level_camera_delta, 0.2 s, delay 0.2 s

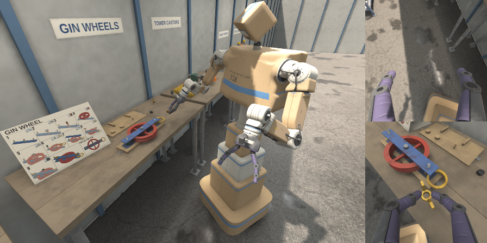R -112 566 1113, -63 76 -14, -21 0 98, 18, tips 0 -17 146, 0 17 146. L 195 515 483, -35 84 -41, -75 0 66, 126, tips 0 75 146, 0 -74 147. Base. Camera 678, -2 51 86, 100 4 0

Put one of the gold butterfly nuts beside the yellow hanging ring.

R470502496500506500484t500507498i500490497 L500499501500500500500i500500500 B500500500
